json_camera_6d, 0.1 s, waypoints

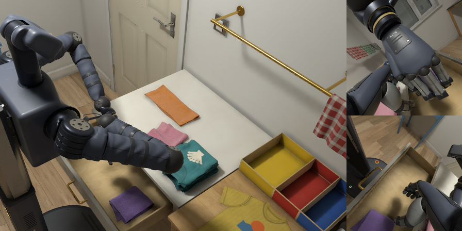R -288 186 1562, 21 89 42, -61 -22 77, 62, tips 15 8 125, 21 85 125, 4 85 125, -12 86 122, -28 88 109. L -221 152 1605, 21 89 41, -60 -21 77, 62, tips 15 -8 124, 21 -86 126, 4 -85 125, -13 -86 122, -27 -88 109. Base. Camera 2095, 6 -72 -69
{"right": {"position": [-0.288, 0.186, 1.562], "rotation": [-0.767, 0.412, -0.492, -0.607, -0.216, 0.765], "gripper": 0.062, "thumb": [0.015, 0.008, 0.125], "index": [0.021, 0.085, 0.125], "middle": [0.004, 0.085, 0.125], "ring": [-0.012, 0.086, 0.122], "little": [-0.028, 0.088, 0.109]}, "left": {"position": [-0.221, 0.152, 1.605], "rotation": [-0.771, 0.406, -0.490, -0.601, -0.214, 0.770], "gripper": 0.062, "thumb": [0.015, -0.008, 0.124], "index": [0.021, -0.086, 0.126], "middle": [0.004, -0.085, 0.125], "ring": [-0.013, -0.086, 0.122], "little": [-0.027, -0.088, 0.109]}, "base": [0.000, 0.000, 0.000]}

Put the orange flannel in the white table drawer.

{"right": {"position": [-0.279, 0.159, 1.574], "rotation": [-0.768, 0.424, -0.480, -0.614, -0.275, 0.740], "gripper": 0.062, "thumb": [0.015, 0.008, 0.124], "index": [0.021, 0.086, 0.125], "middle": [0.004, 0.085, 0.125], "ring": [-0.012, 0.086, 0.122], "little": [-0.028, 0.088, 0.109]}, "left": {"position": [-0.212, 0.125, 1.617], "rotation": [-0.767, 0.423, -0.482, -0.615, -0.270, 0.741], "gripper": 0.062, "thumb": [0.015, -0.008, 0.124], "index": [0.021, -0.086, 0.126], "middle": [0.004, -0.085, 0.125], "ring": [-0.013, -0.085, 0.122], "little": [-0.027, -0.088, 0.109]}, "base": [0.000, 0.000, 0.000]}
